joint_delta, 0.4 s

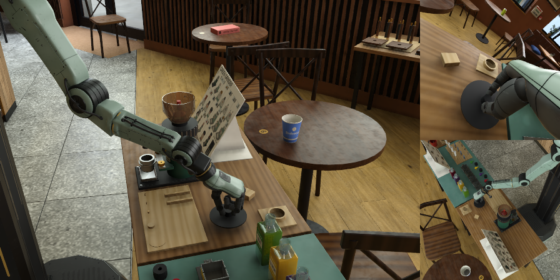R joints 36 25 51 17 -42 -28, 632 -331 852, 0 -1 -100, 95 -30 1, 6, tips 19 36 149, 21 70 150, 8 52 83, -13 49 73. Torso joints 835. Base. Camera 327 -1311 1680, 21 85 -49, 97 -25 -1

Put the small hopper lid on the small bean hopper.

R490451724457327566494t502520494i503480492m500501495r500502495 B500500500
